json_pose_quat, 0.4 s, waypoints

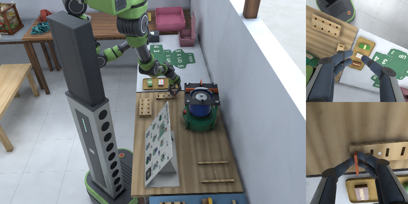R 550 -122 42, 0 0 -100, -66 75 0, 4, tips 0 -12 146, 12 9 147, -12 8 147. L 472 102 303, 0 0 -100, 53 85 0, 20, tips 0 19 146, 12 -18 147, -12 -18 147. Base. Camera -746 -1075 1327, 56 51 -65, 65 -76 -4
{"right": {"position": [0.550, -0.122, 0.042], "rotation": [0.002, -0.354, 0.935, 0.001], "gripper": 0.004, "thumb": [0.000, -0.012, 0.146], "index": [0.012, 0.009, 0.147], "middle": [-0.012, 0.008, 0.147]}, "left": {"position": [0.472, 0.102, 0.303], "rotation": [0.000, -0.278, -0.961, -0.001], "gripper": 0.020, "thumb": [0.000, 0.019, 0.146], "index": [0.012, -0.018, 0.147], "middle": [-0.012, -0.018, 0.147]}, "base": [0.000, 0.000, 0.000]}

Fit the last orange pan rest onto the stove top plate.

{"right": {"position": [0.550, -0.122, 0.058], "rotation": [-0.002, -0.351, 0.936, -0.001], "gripper": 0.000, "thumb": [0.000, -0.001, 0.141], "index": [0.012, 0.001, 0.143], "middle": [-0.012, 0.001, 0.143]}, "left": {"position": [0.472, 0.101, 0.303], "index": [0.012, -0.019, 0.147]}, "base": [0.000, 0.001, 0.001]}
